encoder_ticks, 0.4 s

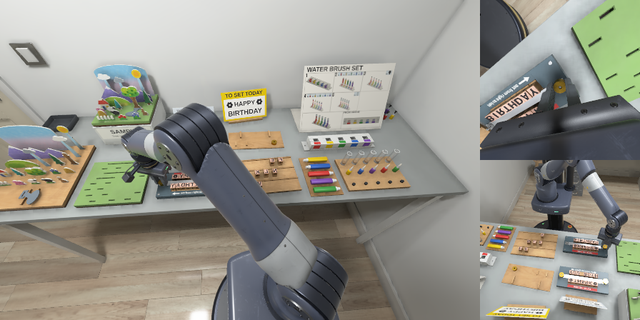R joints -48 56 62 0 62 65, 442 422 41, 0 0 -100, 30 95 0, 23. Torso joints 486. Base. Camera 17 150 685, 62 -5 -78, -7 -100 0
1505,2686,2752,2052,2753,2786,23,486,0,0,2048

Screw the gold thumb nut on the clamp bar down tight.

1505,2686,2752,2052,2754,2792,34,486,0,0,2048
